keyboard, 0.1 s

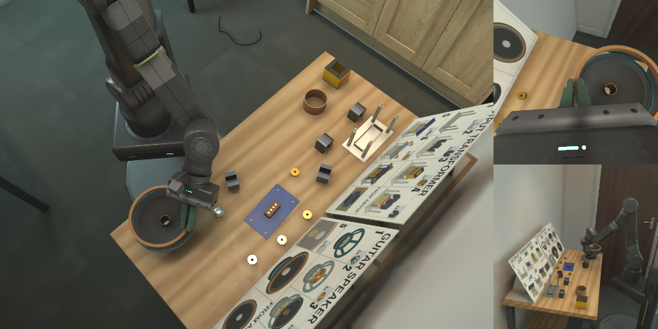R -175 876 250, -23 75 -62, -93 0 36, 6. Camera 996, -3 91 42, 100 4 0

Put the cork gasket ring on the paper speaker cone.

> d1 w1
